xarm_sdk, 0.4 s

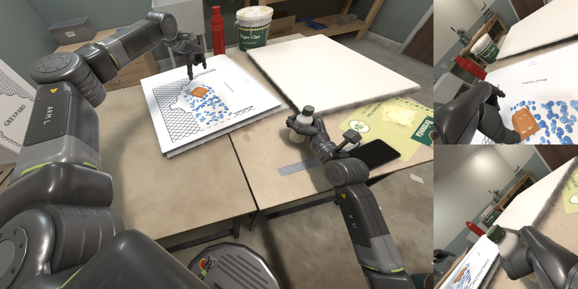R 609 69 833, 17 98 -11, 98 -18 0, 0, tips 16 40 119, 18 53 121, 4 42 120, -12 47 118, -27 84 110. L 667 486 899, 2 3 -100, -100 5 -2, 56, tips 15 1 124, 15 -96 127, 6 -43 74, -10 -40 66, -21 -39 60. Camera 159 46 1236, 48 38 -79, 51 -85 -10
right.set_servo_cartesian([609.2, 68.9, 833.1, -177.5, -83.5, 77.4])
right.set_gripper_position(0)
right.move_thumb(16.0, 40.3, 119.3)
right.move_index(18.4, 52.7, 121.1)
right.move_middle(4.0, 42.4, 120.1)
right.move_ring(-11.7, 47.5, 118.3)
right.move_little(-27.5, 84.2, 109.9)
left.set_servo_cartesian([667.2, 486.0, 898.5, -178.8, 1.9, -92.7])
left.set_gripper_position(496)
left.move_thumb(15.0, 1.4, 124.4)
left.move_index(14.8, -95.7, 126.6)
left.move_middle(6.1, -43.5, 74.2)
left.move_ring(-10.0, -40.2, 66.2)
left.move_little(-21.2, -39.5, 60.2)

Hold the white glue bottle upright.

right.set_servo_cartesian([569.4, 89.7, 860.6, -180.4, -83.6, 84.5])
right.move_thumb(16.9, 71.3, 104.7)
right.move_index(19.3, 34.7, 113.6)
right.move_middle(5.1, 36.0, 118.2)
right.move_ring(-10.9, 43.3, 116.4)
left.set_servo_cartesian([622.7, 415.7, 940.5, -178.0, 11.0, -105.4])
left.set_gripper_position(300)
left.move_thumb(15.0, -13.1, 124.3)
left.move_index(15.2, -80.6, 125.8)
left.move_middle(5.7, -43.7, 75.0)
left.move_ring(-10.0, -40.2, 65.6)
left.move_little(-21.0, -39.5, 60.0)
